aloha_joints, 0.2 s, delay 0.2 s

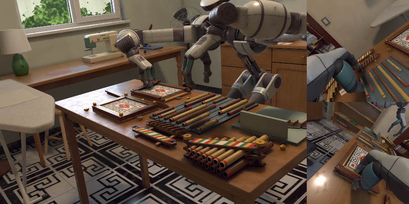R joints 130 45 -89 103 117 -66 -43, 692 -65 846, -5 -3 -100, -11 99 -2, 20, tips 22 37 153, 30 77 155, 6 78 154. L joints 149 71 -97 93 83 -67 24, 816 507 977, 0 0 -100, -100 -1 0, 58, tips 22 -19 153, 30 -97 155, 6 -97 155. Torso joints 236. Base. Camera 1543 1336 1265, -50 -81 -31, -82 56 -10
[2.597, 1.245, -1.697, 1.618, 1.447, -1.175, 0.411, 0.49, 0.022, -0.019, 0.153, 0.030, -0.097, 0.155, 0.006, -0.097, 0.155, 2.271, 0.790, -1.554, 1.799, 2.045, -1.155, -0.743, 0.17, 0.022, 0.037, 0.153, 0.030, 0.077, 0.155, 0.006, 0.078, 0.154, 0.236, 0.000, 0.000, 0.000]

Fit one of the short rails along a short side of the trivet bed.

[2.597, 1.245, -1.696, 1.618, 1.447, -1.175, 0.411, 0.49, 0.021, -0.019, 0.153, 0.030, -0.097, 0.155, 0.006, -0.097, 0.155, 2.272, 0.788, -1.555, 1.798, 2.045, -1.160, -0.739, 0.19, 0.022, 0.036, 0.153, 0.030, 0.079, 0.154, 0.006, 0.079, 0.154, 0.236, 0.000, 0.000, 0.000]
